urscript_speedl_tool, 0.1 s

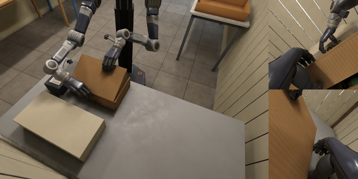R -280 770 520, 24 97 -11, 88 -26 -40, 59, tips 15 10 125, 21 84 126, 4 84 125, -12 84 121, -27 87 110. L -144 692 665, -19 87 -45, 34 49 80, 64, tips 15 -5 124, 21 -84 125, 4 -85 125, -13 -81 122, -28 -81 109. Base. Camera 1642, 3 81 59, 100 -4 0

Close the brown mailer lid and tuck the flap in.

speedl(in_tool([0.000, 0.000, 0.000, 0.00, 0.00, 0.00]), a=5) # right
rq_move(96) # right
set_thumb([0.000, 0.000, 0.000]) # right
set_index([0.000, 0.000, -0.011]) # right
set_middle([0.000, 0.000, 0.000]) # right
set_ring([0.000, 0.000, 0.000]) # right
set_little([0.000, 0.000, 0.000]) # right
speedl(in_tool([0.004, 0.020, 0.011, 0.12, -0.04, 0.02]), a=5) # left
rq_move(93) # left
set_thumb([0.000, 0.000, 0.000]) # left
set_index([0.000, 0.000, 0.000]) # left
set_middle([0.000, 0.000, 0.000]) # left
set_ring([0.000, 0.000, 0.000]) # left
set_little([0.000, 0.000, 0.000]) # left
set_base([0.000, 0.000, 0.00])
